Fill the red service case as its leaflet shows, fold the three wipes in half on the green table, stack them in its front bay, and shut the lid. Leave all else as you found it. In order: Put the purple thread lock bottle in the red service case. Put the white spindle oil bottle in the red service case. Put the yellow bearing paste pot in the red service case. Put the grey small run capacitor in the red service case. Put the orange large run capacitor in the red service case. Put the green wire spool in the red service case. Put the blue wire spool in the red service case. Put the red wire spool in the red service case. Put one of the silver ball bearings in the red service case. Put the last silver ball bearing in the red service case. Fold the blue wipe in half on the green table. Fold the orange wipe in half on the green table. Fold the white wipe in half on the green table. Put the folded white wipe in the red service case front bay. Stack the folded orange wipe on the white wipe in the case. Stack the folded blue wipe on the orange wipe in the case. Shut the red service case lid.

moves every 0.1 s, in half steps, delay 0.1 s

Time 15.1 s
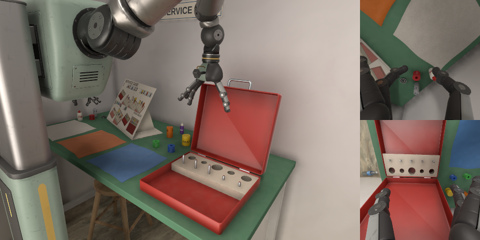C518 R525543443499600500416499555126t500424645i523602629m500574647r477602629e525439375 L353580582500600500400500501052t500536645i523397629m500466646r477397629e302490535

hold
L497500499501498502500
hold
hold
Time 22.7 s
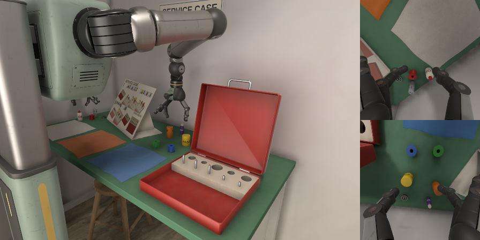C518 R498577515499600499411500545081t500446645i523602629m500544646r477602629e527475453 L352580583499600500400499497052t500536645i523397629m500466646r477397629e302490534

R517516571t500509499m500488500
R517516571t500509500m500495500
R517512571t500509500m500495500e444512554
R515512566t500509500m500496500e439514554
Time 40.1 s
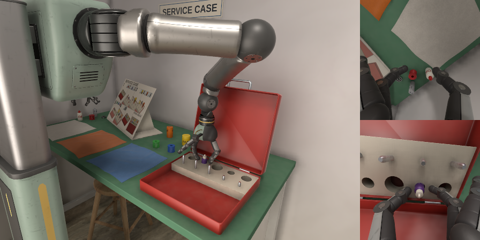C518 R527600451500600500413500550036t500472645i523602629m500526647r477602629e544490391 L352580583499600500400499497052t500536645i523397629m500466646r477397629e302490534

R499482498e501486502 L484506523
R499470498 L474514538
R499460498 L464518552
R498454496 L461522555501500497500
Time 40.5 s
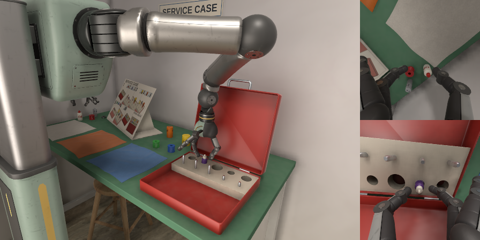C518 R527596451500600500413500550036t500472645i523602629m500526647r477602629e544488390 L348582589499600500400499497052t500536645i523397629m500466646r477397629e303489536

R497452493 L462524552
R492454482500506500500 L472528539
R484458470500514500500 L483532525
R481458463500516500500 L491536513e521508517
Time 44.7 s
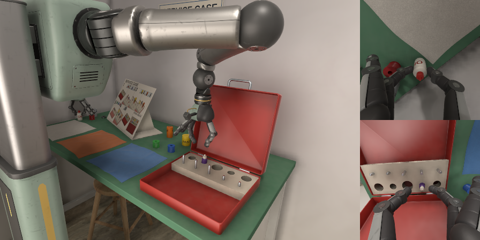C518 R521578441500600500421500562037t500472645i523602629m500526647r477602629e540483375 L340601602501600500400501497024t500522644i523411640m500480646r477411640e312490544

L502456495
L504452489
L511456482
L526460462500508500500
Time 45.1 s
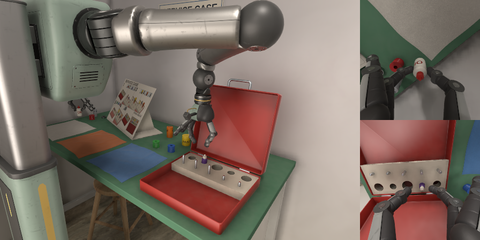C518 R521578441500600500421500562037t500472645i523602629m500526647r477602629e540483375 L341592601501600500400501497024t500522644i523411640m500480646r477411640e308489540

L541468441499516503500
L552472430499520503500
L556474426500520500500
L558478425499520498500
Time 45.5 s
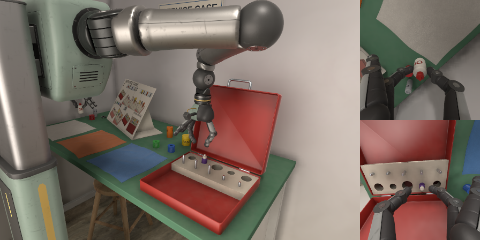C518 R521578441500600500421500562037t500472645i523602629m500526647r477602629e540483375 L349586590500600500400500507024t500522644i523411640m500480646r477411640e304489537

L561482426497520499500
L563488427498518501500
L565494431500516500500
L567496430499516498500
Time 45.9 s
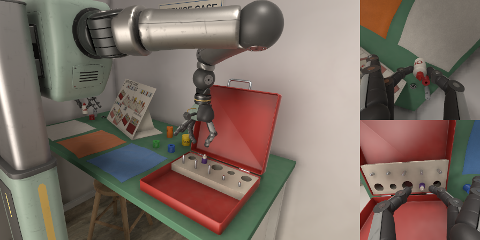C518 R521578441500600500421500562037t500472645i523602629m500526647r477602629e540483375 L364582572499600500403499523024t500522644i523411640m500480646r477411640e305489538

L567494430499516498500
Re499500503 L566494428500516500500e540488534
L566494428500516500500e548486537
L567494430499514498500e555488539
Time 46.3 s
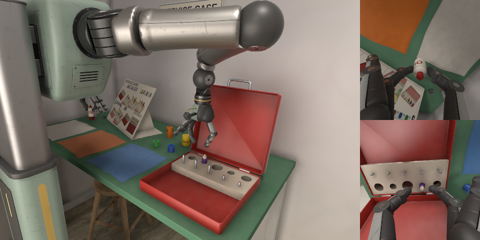C518 R521578441500600500421500562037t500472645i523602629m500526647r477602629e540483375 L377581559499600501406499534024t500522644i523411640m500480646r477411640e310488542

L566496428497516499500e568490543
L567496430497516499500e578486546
L567496430499516498500e586488544
L567494430500516500500
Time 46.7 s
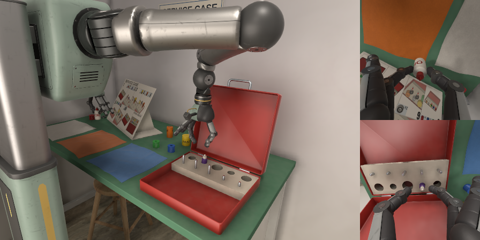C518 R521578441500600500421500562037t500472645i523602629m500526647r477602629e540484375 L392581543499600500410500545024t500522644i523411640m500480646r477411640e324485552

L566494432500516500500
L569496435499514498500e615478531
L572498436499512498500e629472522
L572498441500510500500
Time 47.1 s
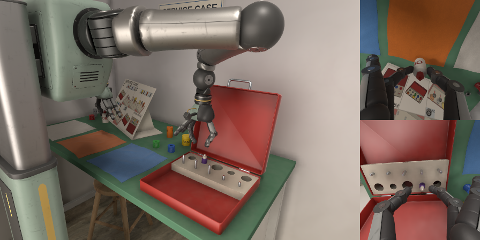C518 R521578441500600500421500562037t500472645i523602629m500526647r477602629e540484375 L407580528500600500416499555024t500522644i523411640m500480646r477411640e348482560

L574498442499510498500
L576498441499510498500
L574500440498510501500e619494485
L574498440498510501500e621474471
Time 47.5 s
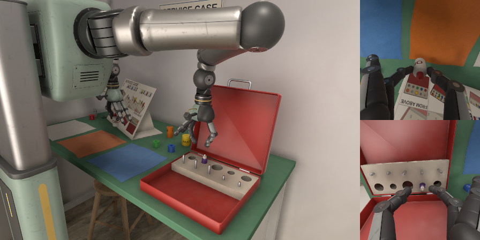C518 R521578441500600500421500562037t500472645i523602629m500526647r477602629e540484375 L426580514499600500422499562024t500522644i523411640m500480646r477411640e383480560

L574498442499510498500e609474465
L573498443501512497500
L568498447499510498500
L553498458499508498500
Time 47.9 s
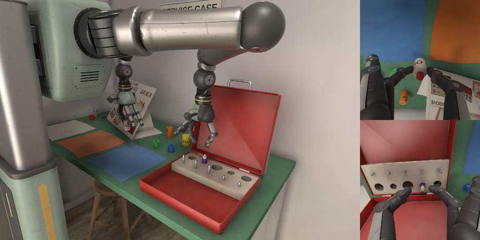C518 R521578441500600500421500562037t500472645i523602629m500526647r477602629e540484375 L443580500499600501427499568024t500522644i523411640m500480646r477411640e406477552

L533498472499506498500
L515500484
hold
hold
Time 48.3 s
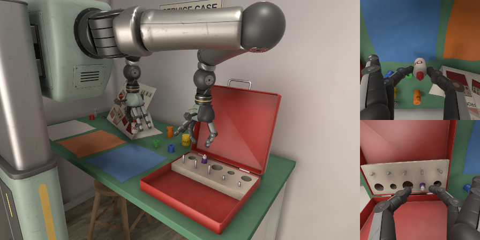C518 R521578441500600500421500562037t500472645i523602629m500526647r477602629e540484375 L450580495500600500429500571024t500522644i523411640m500480646r477411640e411478549

hold
hold
hold
L496498502
L495498503
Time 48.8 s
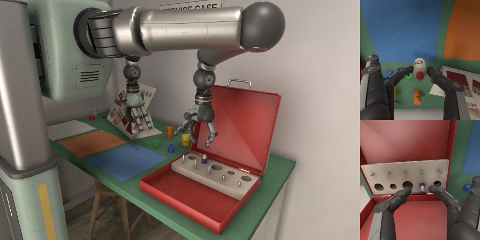C518 R521578441500600500421500562037t500472645i523602629m500526647r477602629e540484375 L450580495500600500429500571024t500522644i523411640m500480646r477411640e411478549

hold
hold
hold
B500497500
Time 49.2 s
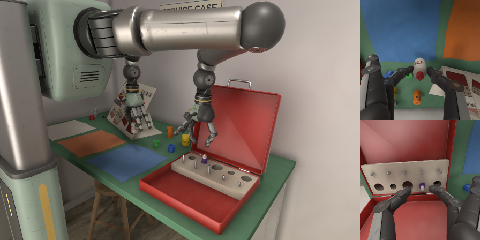C518 R521578441500600500421500562037t500472645i523602629m500526647r477602629e540484375 L450580495500600500429500571024t500522644i523411640m500480646r477411640e411478549

B500488500
B500476500
B500465500
B500455499
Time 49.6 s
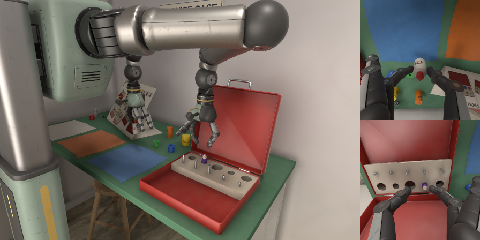C518 R524577439501600500421500562037t500472645i523602629m500526647r477602629e544484372 L453580493500600499429501571024t500522645i523411640m500480646r477411640e414478546

B500448499
B500444499
B500442500
B500446500
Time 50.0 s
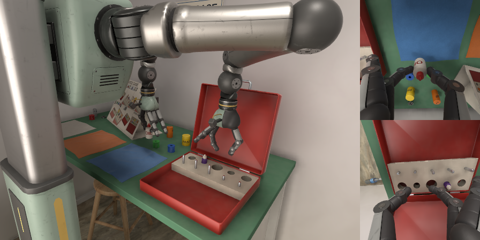C518 R545578421500600500422500562037t500472645i523602629m500526647r477602629e566484353 L474580476500600500429500571024t500522644i523411640m500480646r477411640e437478528

B500452500
B500459499
B500469499
B500480500
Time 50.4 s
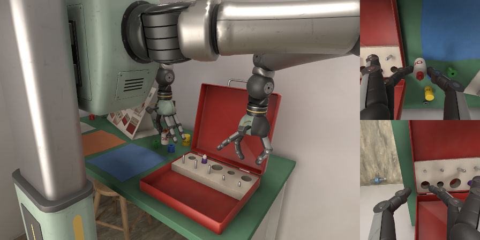C518 R560578409500600500422500562037t500472645i523602629m500526647r477602629e578484344 L488580464500600500429500571024t500522644i523411640m500480646r477411640e449478519

hold
Lt500492497i500501500m500511497r500501500
hold
hold
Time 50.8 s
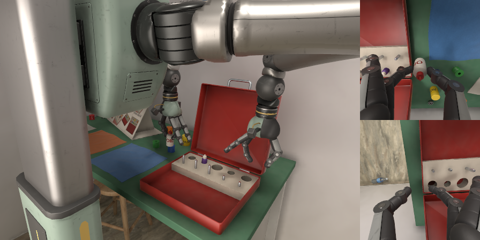C518 R564578406500600500422500562037t500472645i523602629m500526647r477602629e583483341 L492580461500600500429500571024t500522644i523411640m500480646r477411640e453478515

Li500504502r500504502
Lt500493498i500506503r500506503
hold
Li500505503r500505503
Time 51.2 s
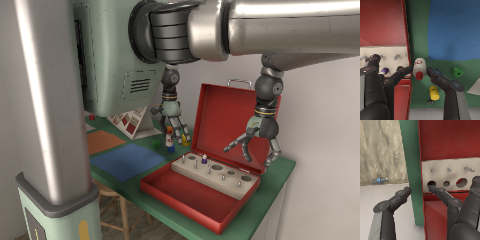C518 R564578406500600500422500562037t500472645i523602629m500526647r477602629e582484340 L492580461500600500429500571024t500522644i523416642m500479646r477416642e453478515

Li500505502r500505502
hold
hold
hold
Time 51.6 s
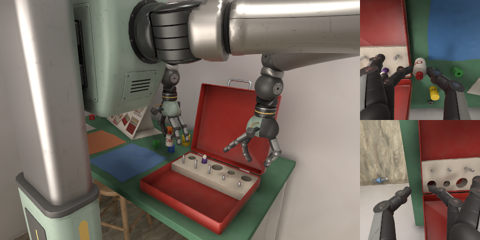C518 R563578407500600500422500562037t500472645i523602629m500526647r477602629e582484340 L492580461500600500429500571024t500522644i523421645m500479646r477421645e453478515

hold
hold
hold
L508500498
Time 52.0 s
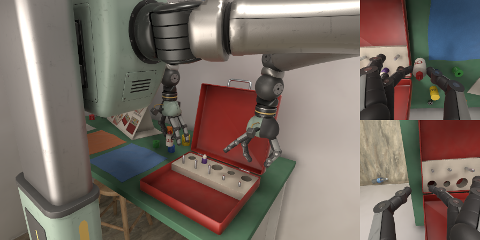C518 R563578406500600500422500562037t500472645i523602629m500526647r477602629e582484340 L492580461500600500429500571024t500522644i523422645m500479646r477422645e453478515

L521500497
L538502496
L553502495
L561504494
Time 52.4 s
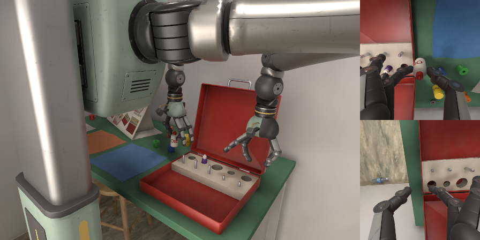C518 R563578406500600500422500562037t500472645i523602629m500526647r477602629e582484340 L500581461500600500429500571024t500522644i523422645m500479646r477422645e458478512

L561506494
L551510496
L541514499
L526522499
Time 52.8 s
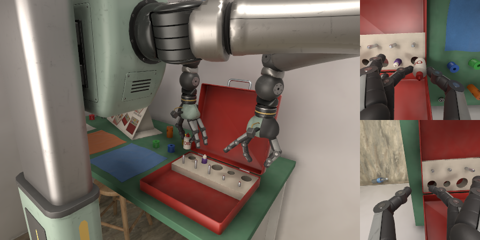C518 R564578406500600500422500562037t500472645i523602629m500526647r477602629e582484340 L511583460500600500429500571024t500522644i523422645m500479646r477422645e464480508

L513528500
L507528501
L505526502e509514491
L503522501e506508495
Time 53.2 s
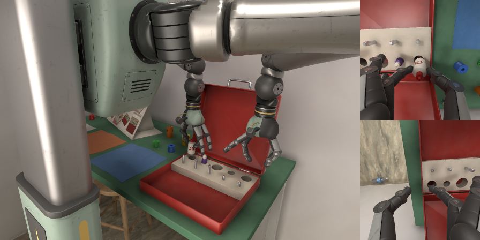C518 R563578407500600500422500562037t500472645i523602629m500526647r477602629e582484340 L515590460500600500429500571024t500522644i523422645m500479646r477422645e467485505

L500514500
L500504500
hold
hold
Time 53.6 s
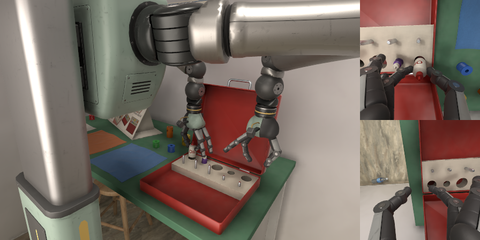C518 R563578406500600500422500562037t500472645i523602629m500526647r477602629e582484340 L516592460500600500429500571024t500522644i523422645m500479646r477422645e468486504

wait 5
L497500499
L498502496
L498504496
L497504499
L496504500
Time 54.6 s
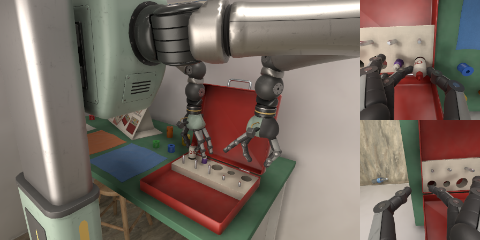C518 R563578406500600500422500562037t500472645i523602629m500526647r477602629e582484340 L516592460500600500429500571024t500522644i523422645m500479646r477422645e468486504

L496504500
L497504499
L498504501
L497504499
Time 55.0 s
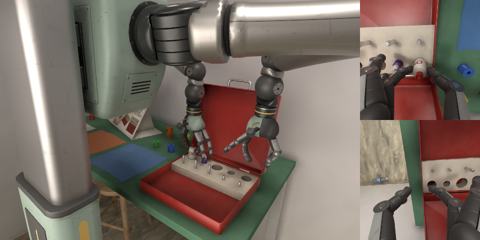C518 R563578406500600500422500562037t500472645i523602629m500526647r477602629e582484340 L516594460500600500429500571024t500522644i523422645m500479646r477422645e468487504

L497504499
L497502499
hold
hold
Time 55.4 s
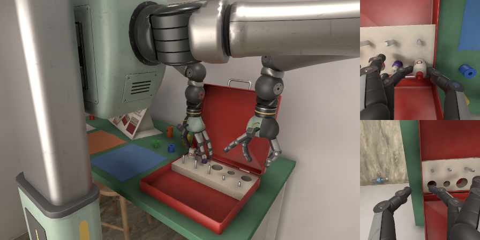C518 R563578406500600500422500562037t500472645i523602629m500526647r477602629e582484340 L516595460500600500429500571024t500522644i523422645m500479646r477422645e468488504

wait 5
L497504499
L497508499
L498512501
L498514501
L496512500
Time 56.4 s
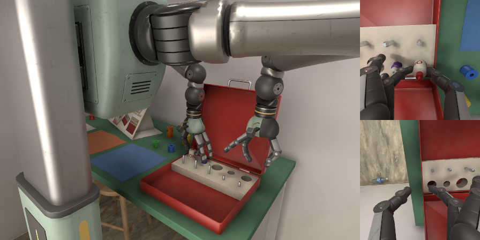C518 R563578406500600500422500562037t500472645i523602629m500526647r477602629e582484340 L516597460500600500430500571024t500522644i523422645m500479646r477422645e469489504

L496510500
hold
hold
hold
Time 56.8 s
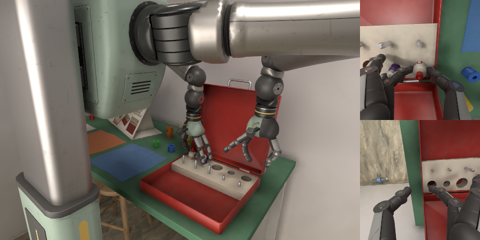C518 R563578406500600500422500562037t500472645i523602629m500526647r477602629e582484340 L516599460500600500429500571024t500522644i523422645m500479646r477422645e469491504

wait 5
Lt500496499m500507498
Lt500499500m500501500
Lt500501500m500499500
hold
Lt500501500m500499500
Lt500501500
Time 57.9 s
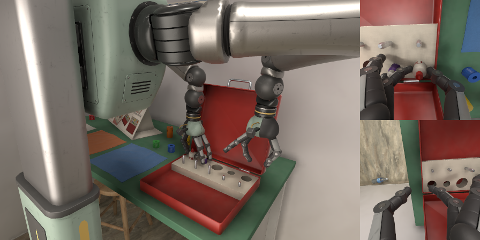C518 R563578406500600500422500562037t500472645i523602629m500526647r477602629e582484340 L516599460500600500429500571028t500523644i523422645m500477647r477422645e469491504

Lt500505500m500496500
Lt500504500
Li500497499r500497499
Lt500502500i500488494r500488494
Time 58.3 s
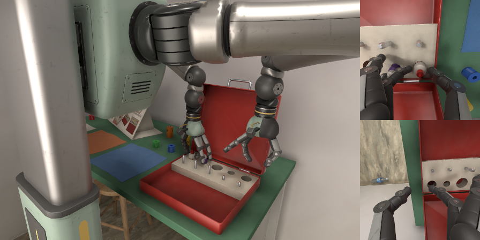C518 R563578406500600500422500562037t500472645i523602629m500526647r477602629e582484340 L516599460500600500429500571035t500527645i523422645m500474647r477422645e469491504

Li500486492m500499500r500486492
Lt500502500i500486492r500486492
Li500487491r500487491
Li500490492r500490492
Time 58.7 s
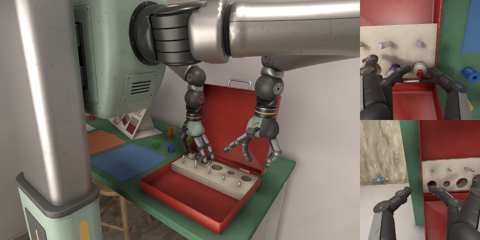C518 R563578406500600500422500562037t500472645i523602629m500526647r477602629e582484340 L516599460500600500429500571037t500528645i523408638m500473647r477408638e469491504

hold
Li500496496r500496496
Li500497498r500497498
L498496501
L498490501i500496496r500496496
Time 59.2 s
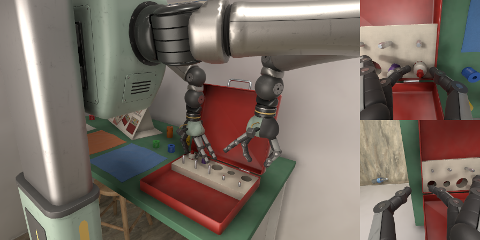C518 R563578406500600500422500562037t500472645i523602629m500526647r477602629e582484340 L516599460500600500429500571038t500529645i523400631m500473647r477400631e469491504

L497482499i500498498r500498498
L497470499
L498462501
L494460501
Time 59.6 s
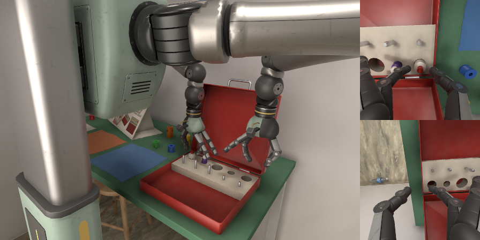C518 R563578406500600500422500562037t500472645i523602629m500526647r477602629e582484340 L516593460500600500429500571038t500529645i523398629m500473647r477398629e468487504

L484464503500498500500t500503500m500497500
L470466507500496500500
L455470512500492500500t500502500e472478522
L443472515500490500500e464474528
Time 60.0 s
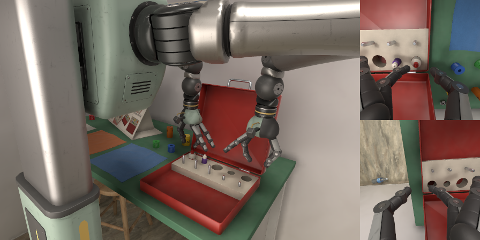C518 R564578406500600500422500562037t500472645i523602629m500526647r477602629e582484340 L510586461500600500427500568043t500531645i523398629m500471647r477398629e463482508

L439476515500490500500e459482530
L436478514500490500500
L444480513500492500500
L460484510501494502500
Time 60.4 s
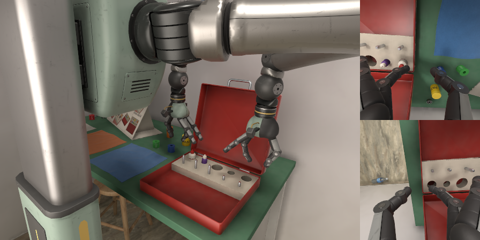C518 R563578406500600500422500562037t500472645i523602629m500526647r477602629e582484340 L497581465501600500422501563043t500531645i523398629m500470647r477398629e454479515

L476492505
L489496501
hold
hold
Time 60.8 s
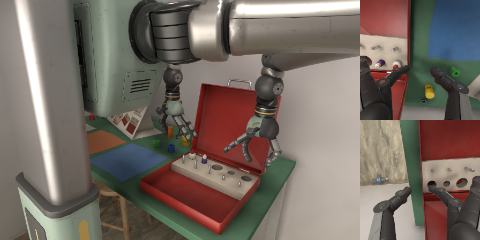C518 R563578406500600500422500562037t500472645i523602629m500526647r477602629e582484340 L495580465500600500422500562043t500531645i523398629m500470647r477398629e452478516

hold
B500503500
B500511500
B500525500
B500538500
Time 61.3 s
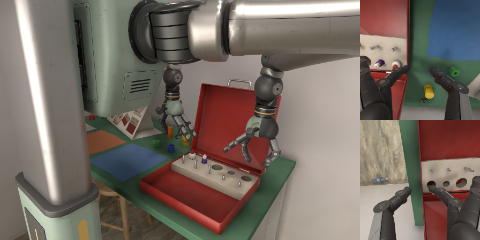C518 R563578407500600501422499562037t500472645i523602629m500526647r477602629e581484342 L494580466499600501422499562043t500531645i523398629m500470647r477398629e450478517

B500549500
B500556501
B500561500
B500560500
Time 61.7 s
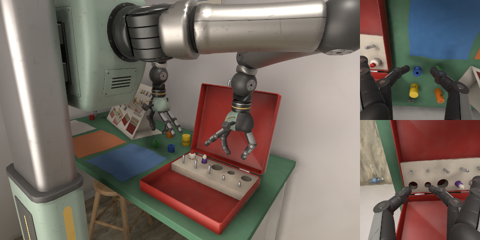C518 R543578423500600500421500562037t500472645i523602629m500526647r477602629e560483359 L474580482500600500421500562043t500531645i523398629m500470647r477398629e429478535

B500555500
B500549500
B500540500
B500529501
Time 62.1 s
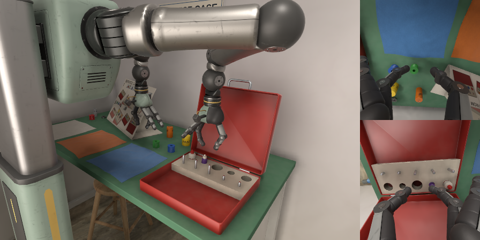C518 R527578436500600500422500562037t500472645i523602629m500526647r477602629e546484370 L458580495500600500422500562043t500531645i523398629m500470647r477398629e416478545

B500515501
hold
hold
hold
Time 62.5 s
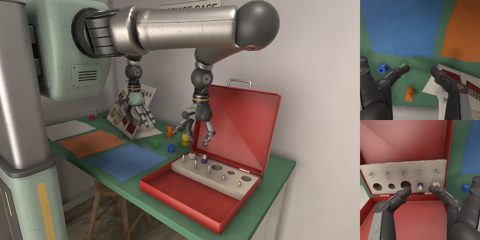C518 R520578442500600500421500562037t500472645i523602629m500526647r477602629e540484375 L451580500500600500421500562043t500531645i523398629m500470647r477398629e409478550

hold
hold
hold
hold
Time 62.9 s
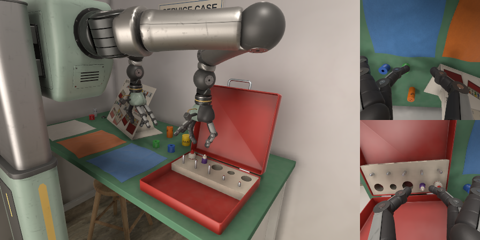C518 R521578441500600500422500562037t500472645i523602629m500526647r477602629e540484375 L452580500499600500422499562043t500531645i523398629m500470647r477398629e409478550

hold
hold
R497498499t500497500m500502500 L481498511500498500500
Rt500494500m500506500 L461498525500494500500
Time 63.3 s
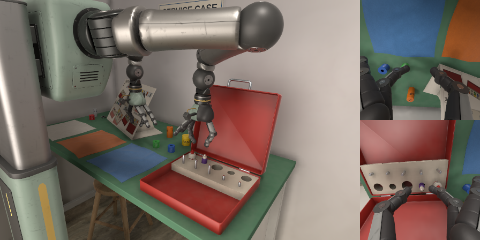C518 R521578441500600500421500562037t500472645i523602629m500526647r477602629e540484375 L452580500499600500421499562043t500531645i523398629m500470647r477398629e409478550

Rt500491500m500509500 L438500537500490500500
Rt500489500m500511500 L421500549500486500500
L415498554499484498500e398494536
R496498502 L414498553500484500500
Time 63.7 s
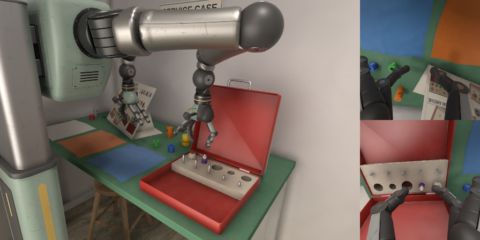C518 R521578441500600500421500562052t500465645i523602629m500534647r477602629e540484375 L440580508499600500417499556043t500531645i523398629m500470647r477398629e395478557

R486498508500498500500 L414498553500484500500
R474498521500494500500 L415498554500486500500
R456498538500492500500 L413500555500486500500
R440498552500490500500 L415500554500484500500e381500495
